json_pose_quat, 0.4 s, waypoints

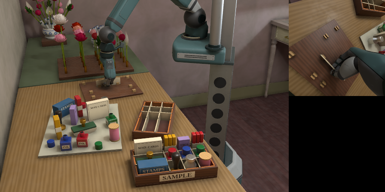R 428 362 35, 44 -40 -80, -46 67 -58, 7, tips 15 35 124, 21 57 126, 4 56 126. Base. Camera -133 1672 637, 25 -86 -44, -96 -26 -2
{"arm": {"position": [0.428, 0.362, 0.035], "rotation": [0.153, -0.303, 0.900, -0.273], "gripper": 0.007, "thumb": [0.015, 0.035, 0.124], "index": [0.021, 0.057, 0.126], "middle": [0.004, 0.056, 0.126]}, "base": [0.000, 0.000, 0.000]}

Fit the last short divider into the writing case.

{"arm": {"gripper": 0.000, "thumb": [0.016, 0.044, 0.122], "index": [0.020, 0.051, 0.124], "middle": [0.004, 0.052, 0.124]}, "base": [0.000, 0.000, 0.001]}
